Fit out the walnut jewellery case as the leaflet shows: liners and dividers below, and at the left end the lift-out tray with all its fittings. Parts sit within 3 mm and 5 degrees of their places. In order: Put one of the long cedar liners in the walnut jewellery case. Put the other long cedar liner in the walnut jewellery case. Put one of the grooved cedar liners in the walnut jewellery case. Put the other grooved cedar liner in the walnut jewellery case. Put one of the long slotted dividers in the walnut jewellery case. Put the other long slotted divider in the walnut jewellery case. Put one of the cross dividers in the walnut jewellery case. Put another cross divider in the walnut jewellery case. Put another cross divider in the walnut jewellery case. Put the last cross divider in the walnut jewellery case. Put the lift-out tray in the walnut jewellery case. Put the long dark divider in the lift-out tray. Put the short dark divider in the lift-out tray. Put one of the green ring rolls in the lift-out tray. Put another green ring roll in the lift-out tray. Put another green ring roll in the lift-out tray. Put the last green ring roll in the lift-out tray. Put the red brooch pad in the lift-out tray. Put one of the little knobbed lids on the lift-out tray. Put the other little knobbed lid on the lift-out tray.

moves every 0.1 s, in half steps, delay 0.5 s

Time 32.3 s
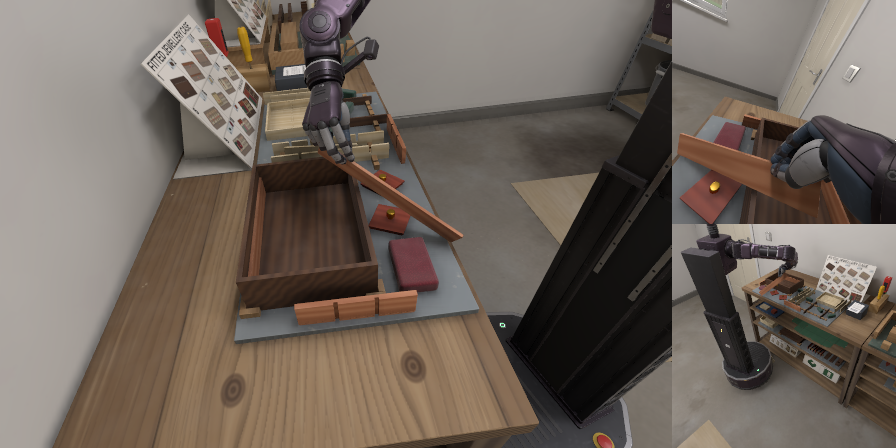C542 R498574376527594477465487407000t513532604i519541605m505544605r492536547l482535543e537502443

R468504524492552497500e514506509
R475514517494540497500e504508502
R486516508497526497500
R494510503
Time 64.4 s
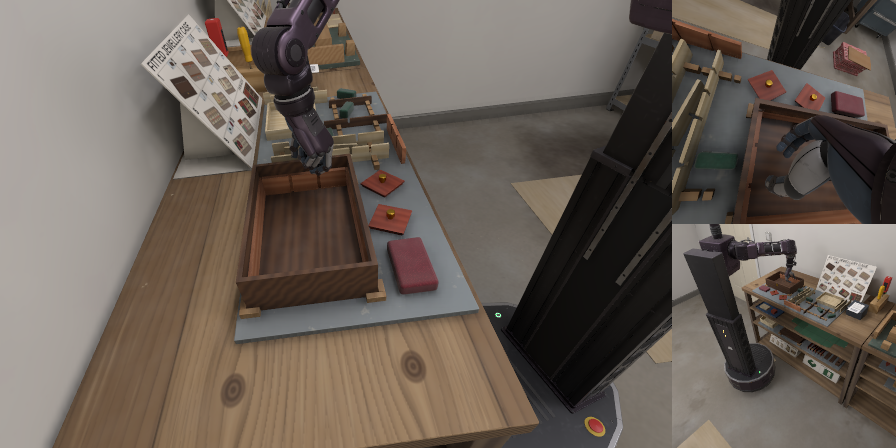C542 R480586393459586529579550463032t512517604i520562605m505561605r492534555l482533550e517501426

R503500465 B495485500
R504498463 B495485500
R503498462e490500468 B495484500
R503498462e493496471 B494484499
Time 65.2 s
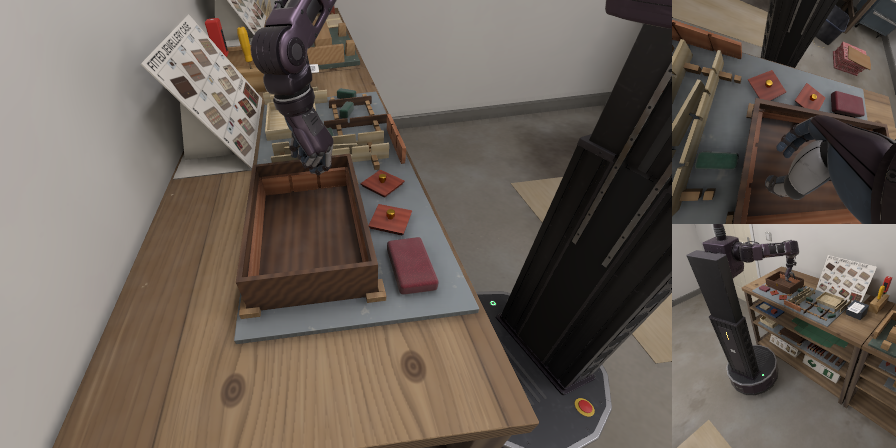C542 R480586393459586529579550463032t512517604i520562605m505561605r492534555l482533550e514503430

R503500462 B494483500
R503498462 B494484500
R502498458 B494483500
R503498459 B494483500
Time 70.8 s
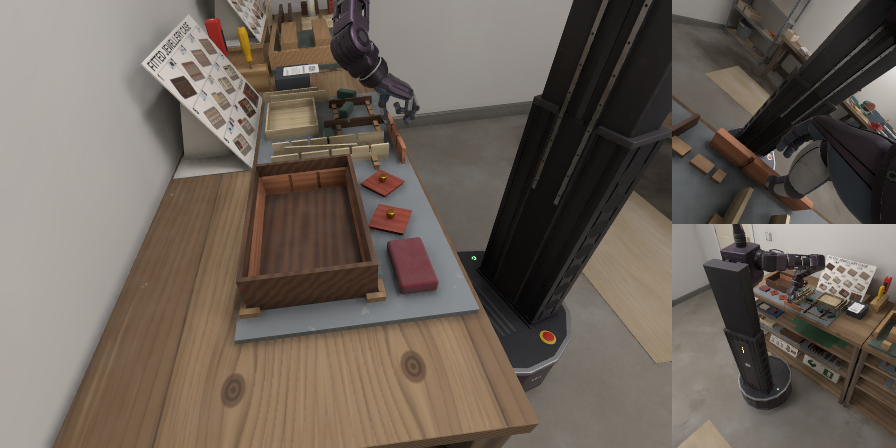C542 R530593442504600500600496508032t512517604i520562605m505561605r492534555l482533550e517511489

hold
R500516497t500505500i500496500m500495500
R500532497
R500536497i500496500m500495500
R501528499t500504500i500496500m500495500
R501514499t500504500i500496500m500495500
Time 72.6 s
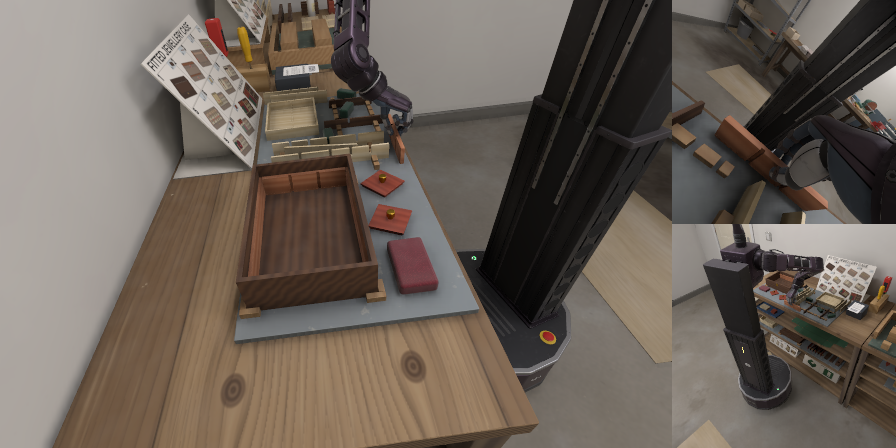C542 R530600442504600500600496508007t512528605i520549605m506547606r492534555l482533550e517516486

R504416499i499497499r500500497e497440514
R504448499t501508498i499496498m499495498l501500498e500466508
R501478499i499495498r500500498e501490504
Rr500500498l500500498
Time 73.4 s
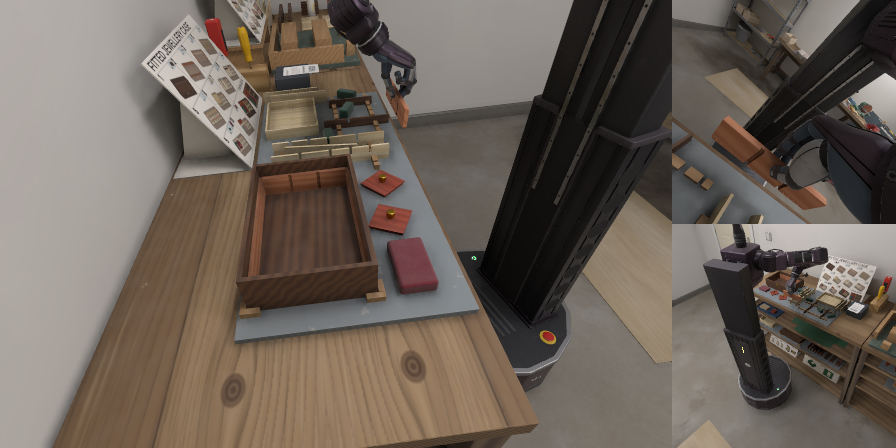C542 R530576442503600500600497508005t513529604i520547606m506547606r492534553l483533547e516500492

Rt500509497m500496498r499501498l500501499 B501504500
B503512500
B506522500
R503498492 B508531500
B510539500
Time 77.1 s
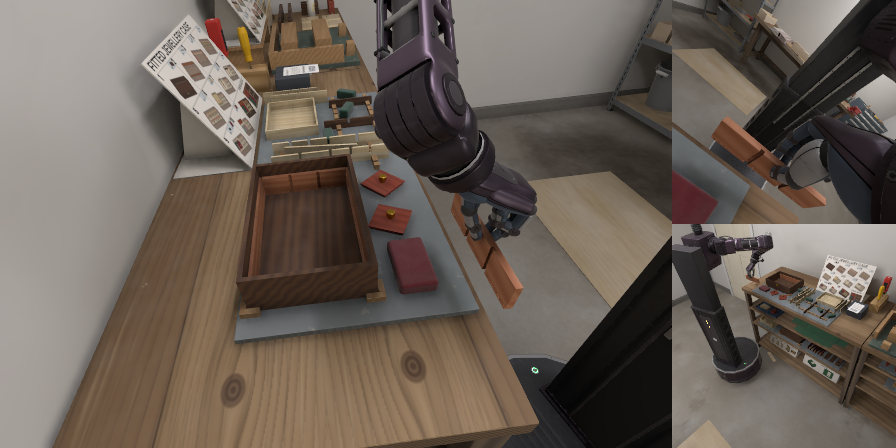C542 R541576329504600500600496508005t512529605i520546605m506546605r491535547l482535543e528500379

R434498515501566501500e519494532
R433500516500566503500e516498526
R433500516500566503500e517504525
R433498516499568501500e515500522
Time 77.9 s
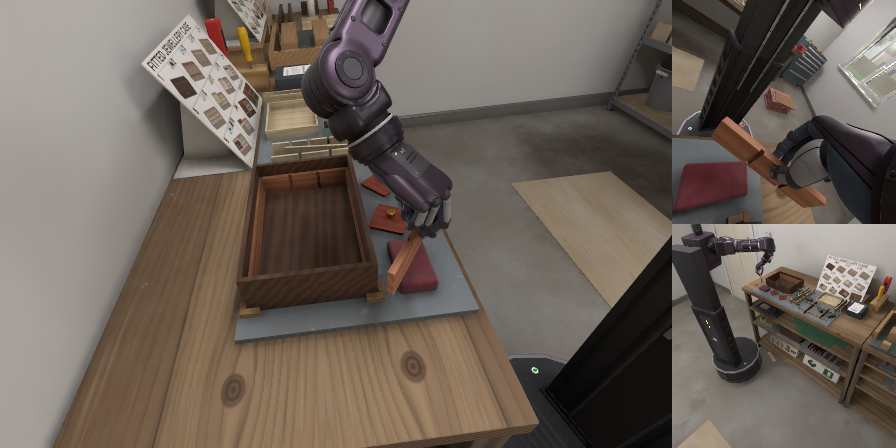C542 R520576334503600499581497441005t512529605i520546605m506547605r491535547l482535543e534500390

R434498515499566501500
R434498515499566501500e501498504
R437500515501564501500e503490503
R440500512501560501500e499490499
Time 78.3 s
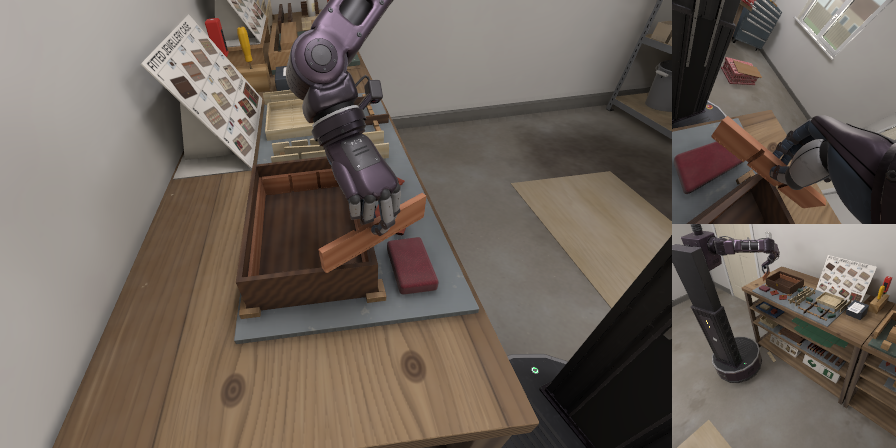C542 R506576337502600498546497411005t512529605i520546605m506547605r492536547l482535543e536500394

R453508508501548501500
R467514506500534500500
R484512504500518500500
hold
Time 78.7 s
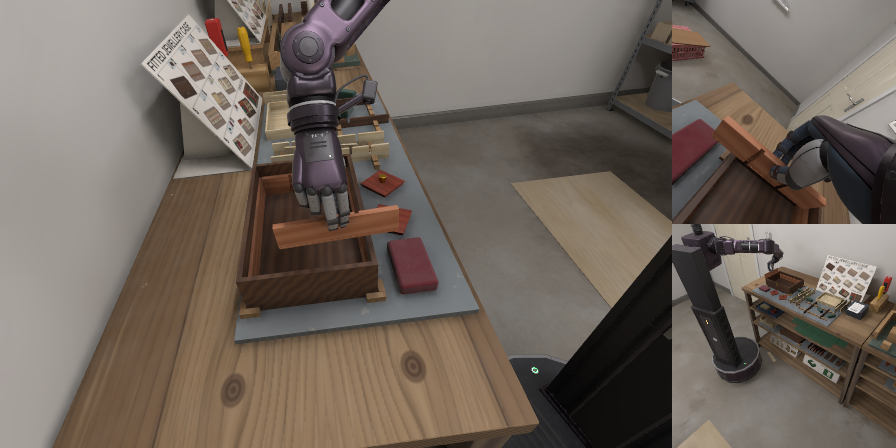C542 R493576340501600497503497400005t513529604i520547605m506547605r492536547l482535543e538501395

hold
hold
hold
hold
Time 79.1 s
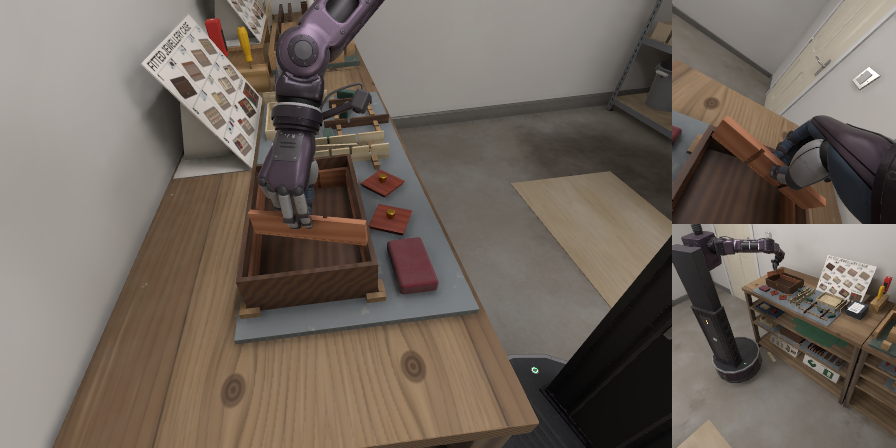C542 R483577342500600498470498405005t513529604i520547605m506547605r492536547l482535543e537500394

hold
R504526496497500506500
R506554495495502510500
R509576495
R507578496498502504500
R507570496
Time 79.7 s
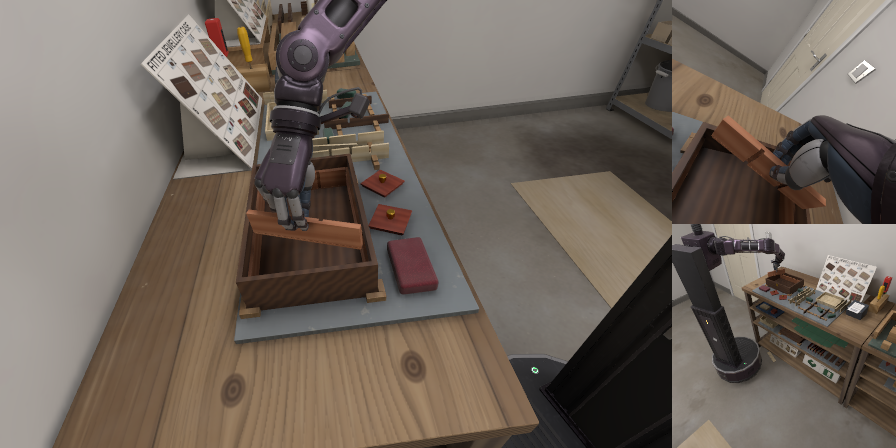C542 R482578343500600497467497406005t513529604i520547605m506547605r492536547l482535543e537500394

R507556496e508554488
R507532499
R507512499
hold
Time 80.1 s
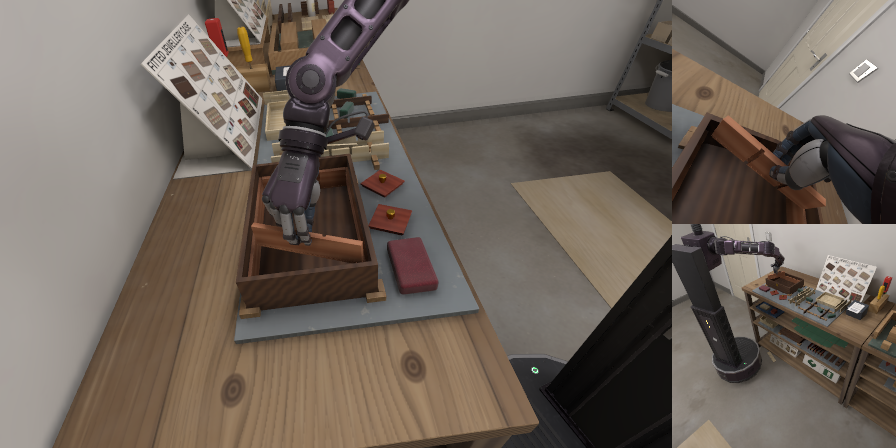C542 R482587342496600495467494406005t513529604i520547605m506547605r492536547l482535543e537507393

hold
R501500499
Rt500504499i499498499m500497499
Rt499500500i500499500m500500501
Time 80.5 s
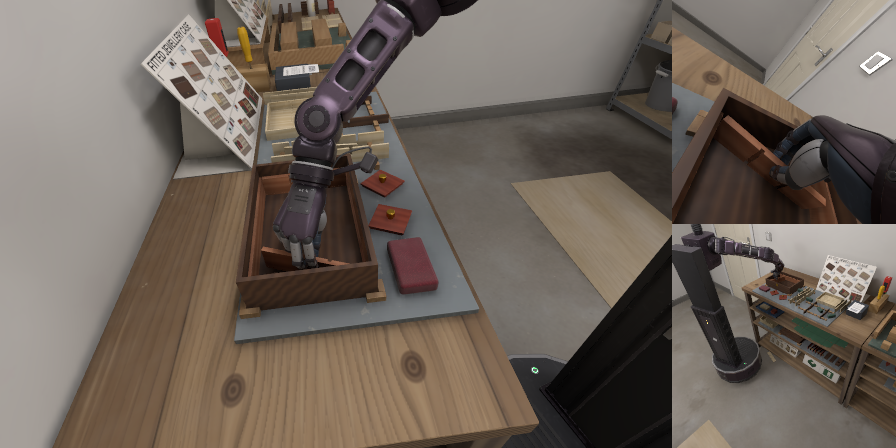C542 R483598342495600495466494406005t513529604i520547605m506547605r492536547l482535543e538516391

Rt500498500i500502500m500502500
Rt500496500i500504500m500504500
R501500499t500495500i500507500m500508499r500500501l500500501
Rm500506500r500499504l501498502
Rt500499500r500499503l500498504
Rr500497504l500499503
R501488499r500498503l500500502
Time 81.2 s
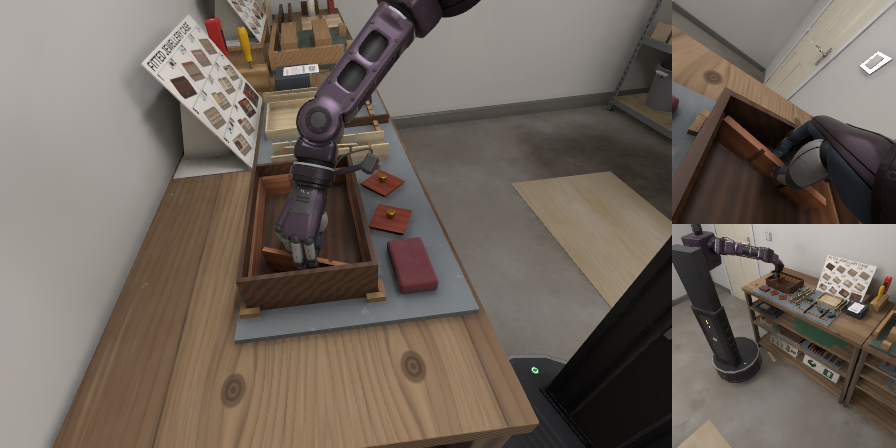C542 R484598342495600495466494406007t512528605i520547605m506548606r492536547l482535543e538516391

R501468499r500499503l500500501
R501462499r500500502l500500501
R503474497l500500501
Rr500500501l501500501
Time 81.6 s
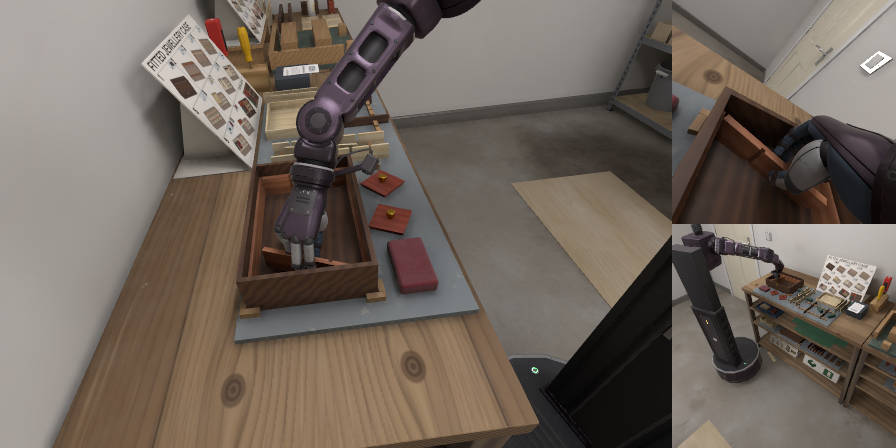C542 R483599342495600495466494406018t512523605i520554605m506554606r492535550l482533545e538516391

Rr500501501l501500503
Rl501499502
Rl500500501
hold
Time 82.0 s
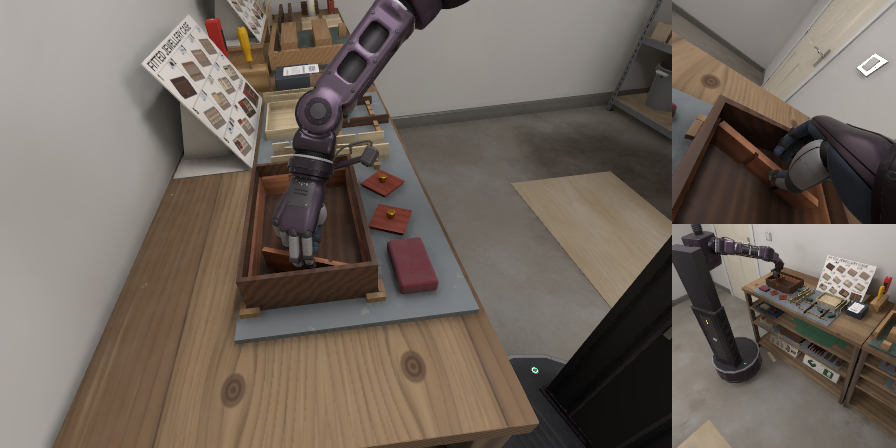C542 R483594342495600495466494406018t512524605i520554606m506554606r492533554l482533547e538513392

hold
Re510516505
Re515526508
Re518532508
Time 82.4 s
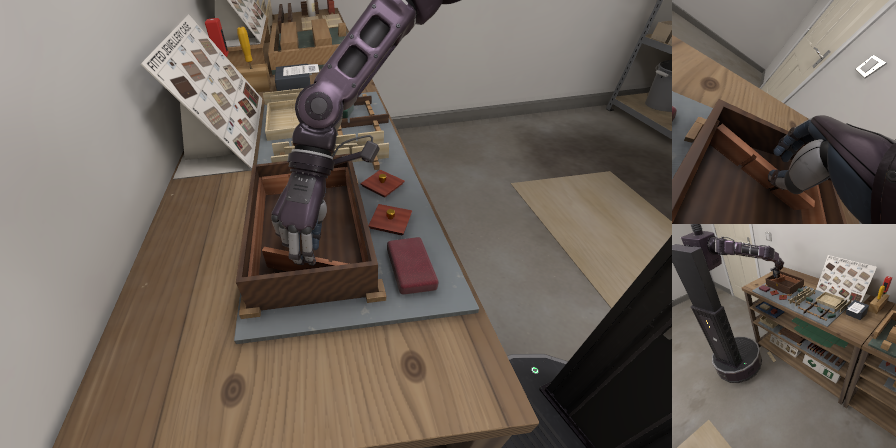C542 R483593342495600495466494406018t512524605i520554606m506554606r492534555l482533550e538513393

R501498499e517532506
Re518534505
Re518534502
Re520534501
Re520536498
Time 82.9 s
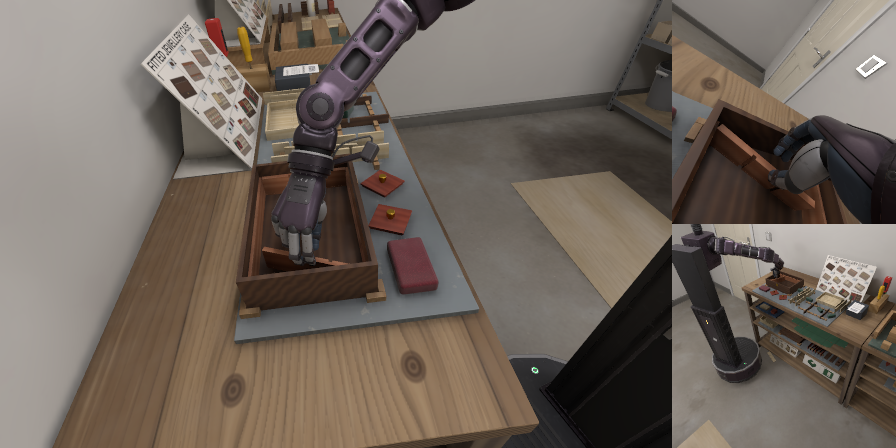C542 R483593342495600495466494406018t512524605i520554606m506554606r492534555l482533550e540515393

Re519538496
Re519538494
R501498499500502500500t500505500i500494500m499494500e520536495
R503498506497528494500e522522509
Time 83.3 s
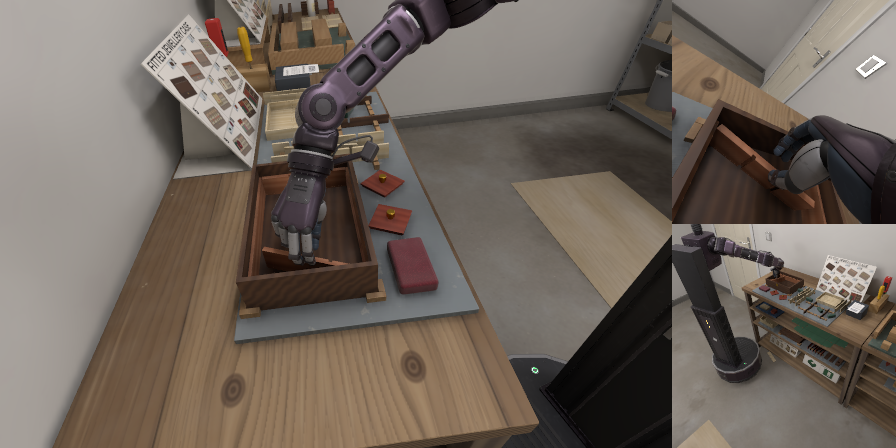C542 R483593342495600495466494406018t512524605i520554606m506554606r492534555l482533550e543521394

R505500514496558487500t500505500i500494500m500494500
R505498523495580483500t500505500i499494500m500494500
R506498521494588481500t500505500i499494500m500494500
R506498521492594480500t500505500i500494500m500494500
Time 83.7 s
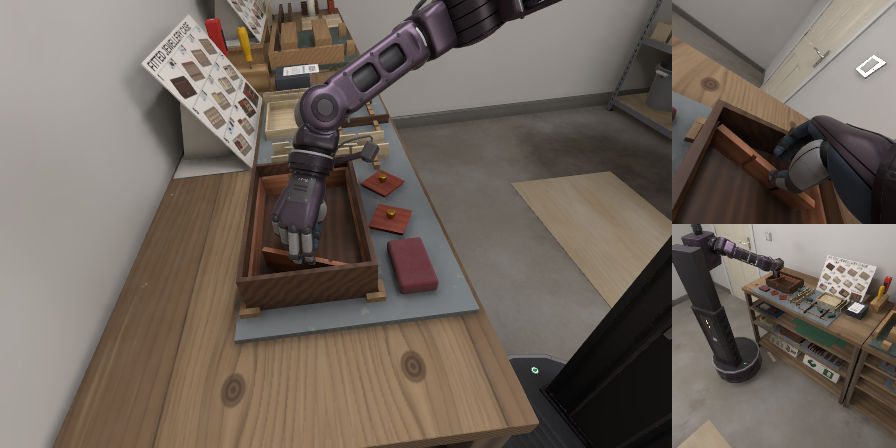C542 R484593342495600495466494406018t512524605i520554606m506554606r492534555l482533550e547528394

R506502521492592480500t500505500i500496499m500496499
R503512521492588480500t500504499i500496499
R504528519495576483500t501508498i499496499m500496498r500500499l500500499
R502546511498548489500t501504499i500499500m500498499r500500498
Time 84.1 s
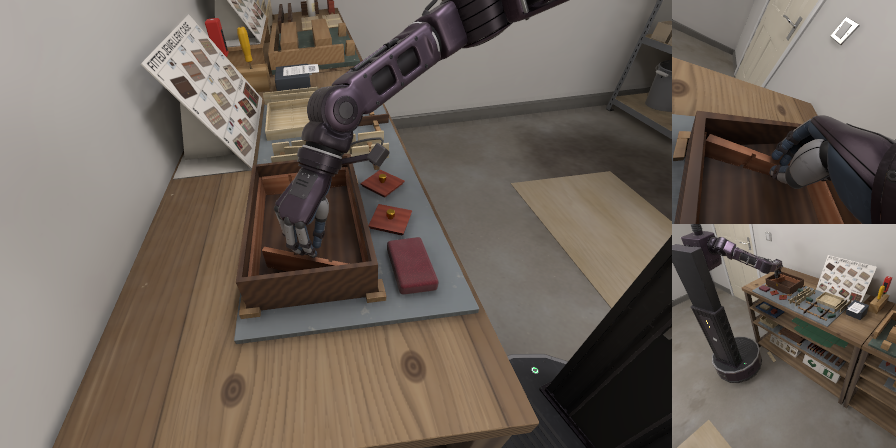C542 R484593345502600494433496426004t512530605i520547606m505546606r492534555l482533550e551530397

R503558503t501504499
R501546499t500503499
R502526493
R502506482
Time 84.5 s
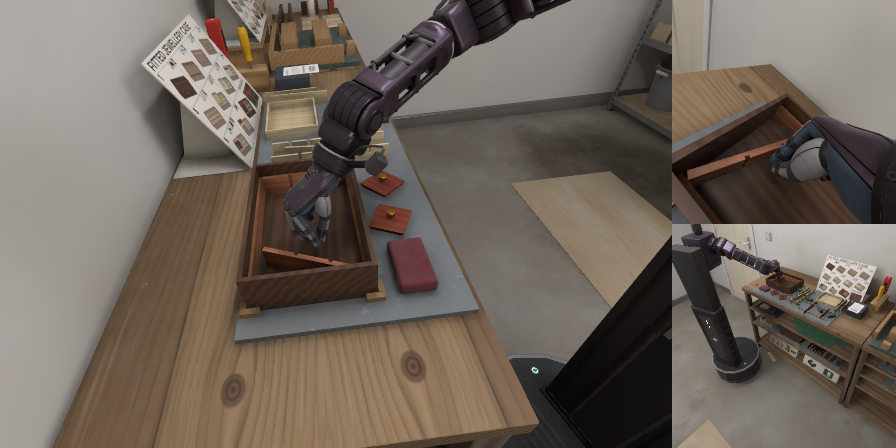C542 R485596350510598485402507482000t512534605i520541605m505542605r492534555l482533549e555531400

R504500469
R504498458
R504498458
R504498458
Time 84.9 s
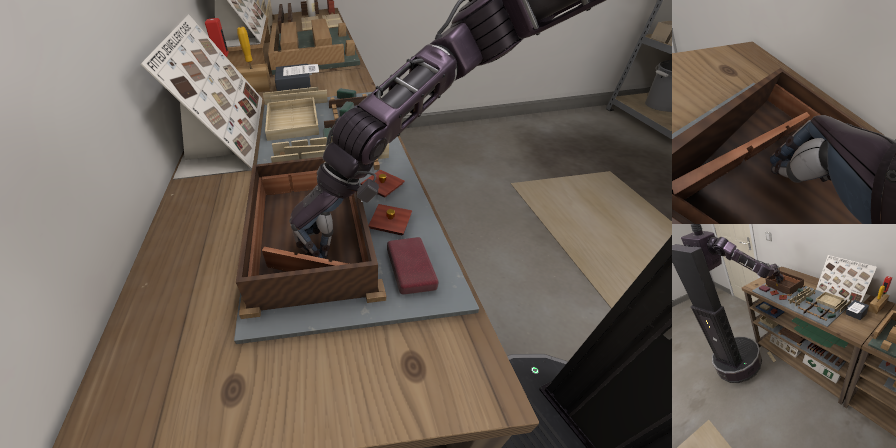C542 R485604350511598483401509490000t513535605i520541605m505542605r492534553l482533549e556536397

R504500461500502500500
R504500469
R504500480
hold
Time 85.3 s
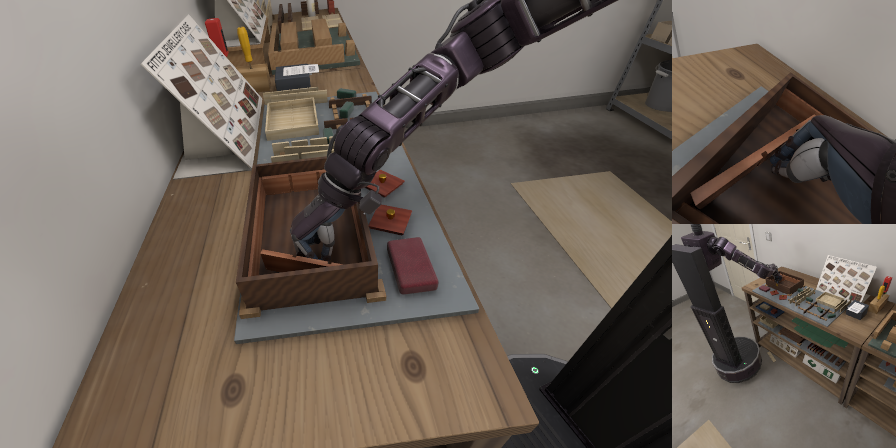C542 R486605344510598484401509490000t512534605i520541605m505542605r492534553l482533549e555538394

hold
hold
hold
hold
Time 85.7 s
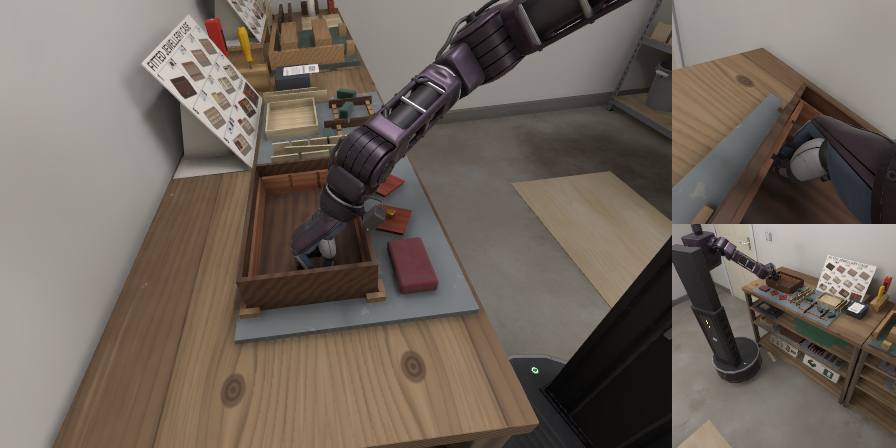C542 R486605338510598484401509491000t512534605i520541605m505542605r492534553l482533549e554541390

R502500496
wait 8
R501472507
R499440520t501501499i500503500m500501499r500500501
R497408535501508504500t500496500i501507501m500507500r500500502l500500501
R500398550503520506500t500492500i501511501m500510500
R503424582507542510500i501510501
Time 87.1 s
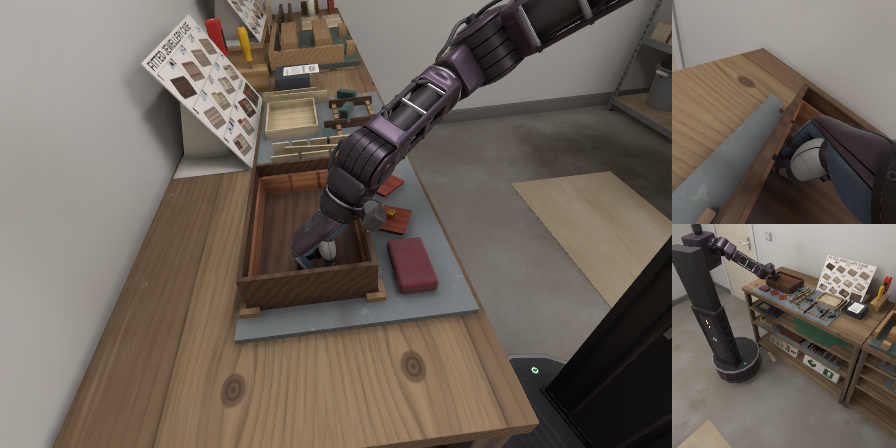C542 R486605337510598484401509491000t512534605i520540605m505542605r492534553l482533549e554542390

R503460615511564515500i500508500m500505500
R502488635515578519500i499504499
R501496639516582520500e530486529
R501500639519582518500
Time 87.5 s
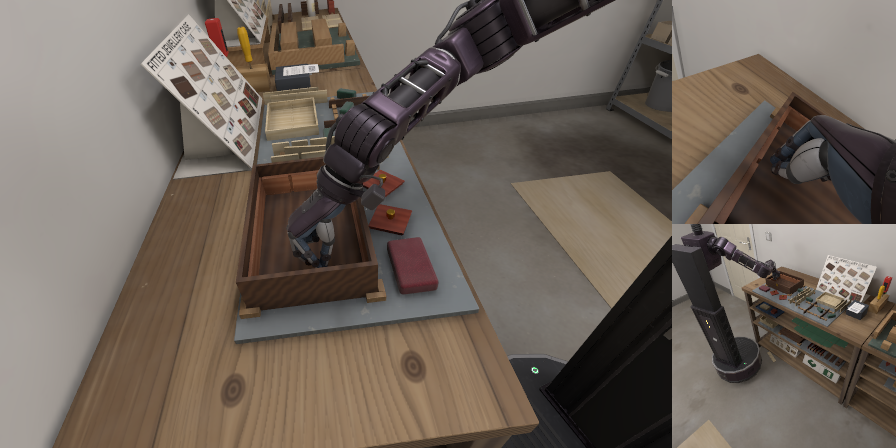C542 R486595341509598484401508493000t512533605i520542605m505544605r492534554l482533549e554537395

R499500634521578514500
R500502606517562509500
R500502574514544506500e493504493
R500504550511534503500e470470497
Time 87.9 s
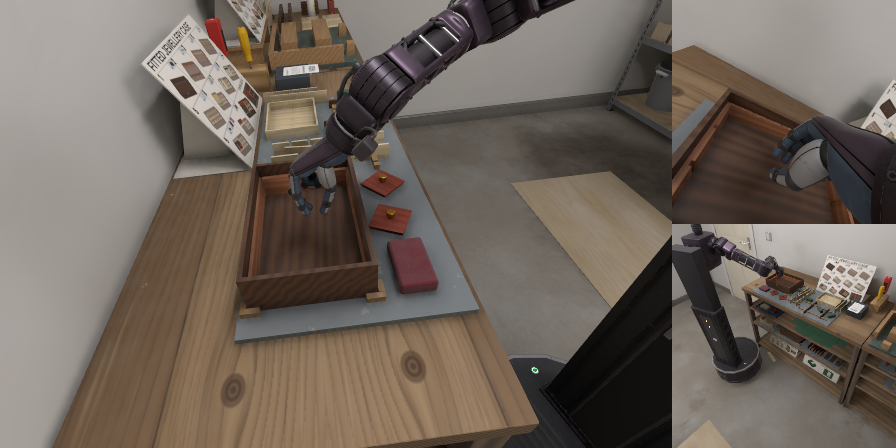C542 R486585361495599489404498529013t512527605i520552606m505552605r492534555l482533550e560530404

R500502544510530502500e450436502
R500500550510530502500e443422501
R499500555510532502500e448430494
R502500558511534500500e450440484
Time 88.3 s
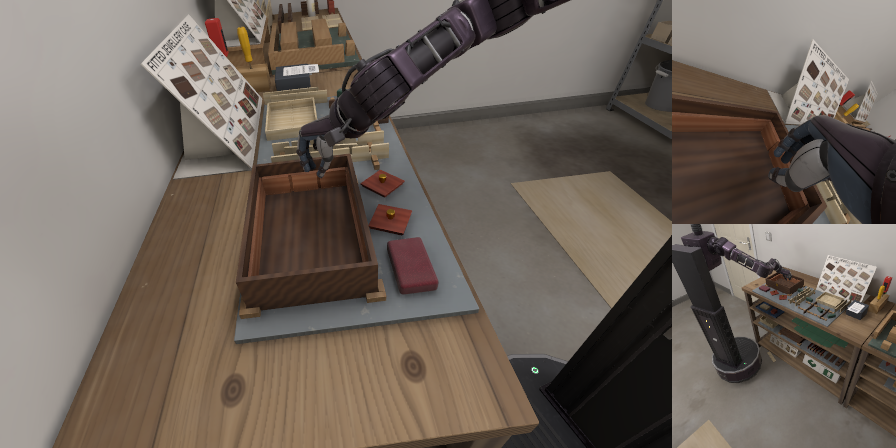C542 R485585386483598506431484570013t512526605i520552605m506552605r492534555l482533550e563530406

R501498559510534499500e453454478
R501496559511534498500e461466476
R498498559511536498500e466482472
R497506573516544499500e462502459
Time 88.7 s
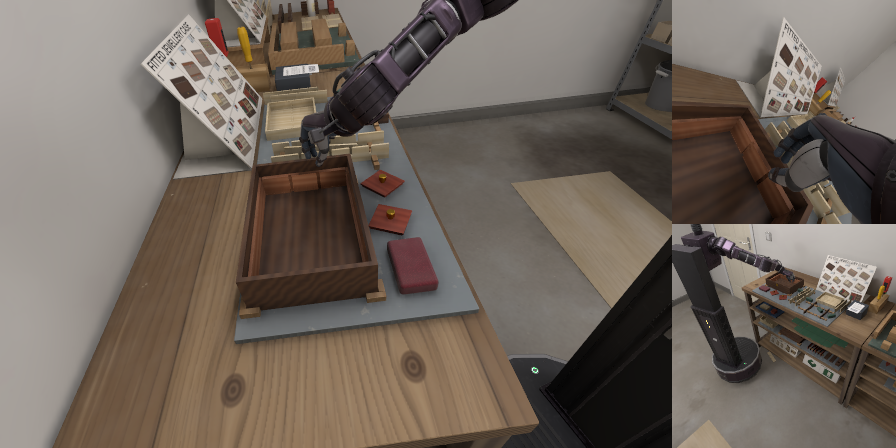C542 R484585398484597517450477583014t512526605i520552605m506552605r492534555l482533550e553517406

R497518588517552498500e455524440
R497536571513542499500e461542435
R499552534e472552441
R503546506503506500500
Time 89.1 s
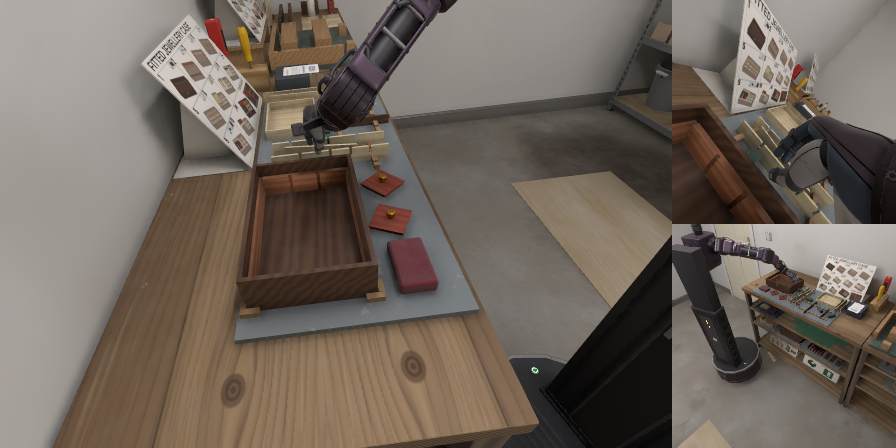C542 R484585408488596525467472590014t512526605i520552605m506552605r492534555l482533550e547511403

hold
hold
hold
hold
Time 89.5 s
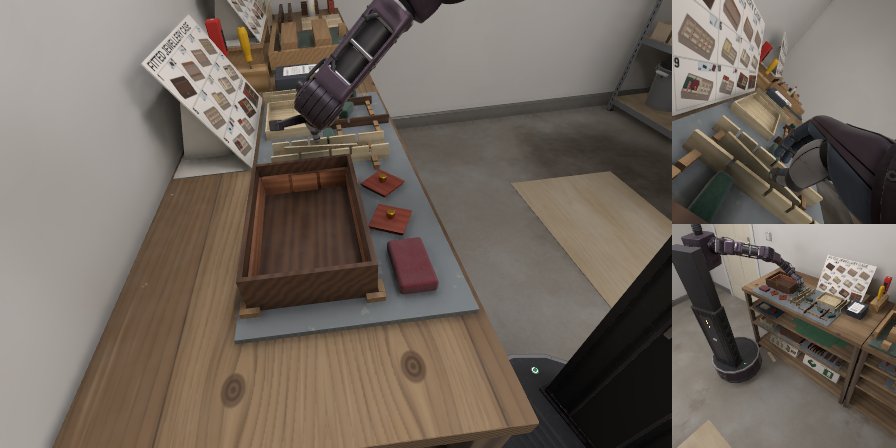C542 R484589424498593536495464593014t512526605i520552605m506552605r492534555l482533550e539514393

hold
hold
R503512497
R503526497
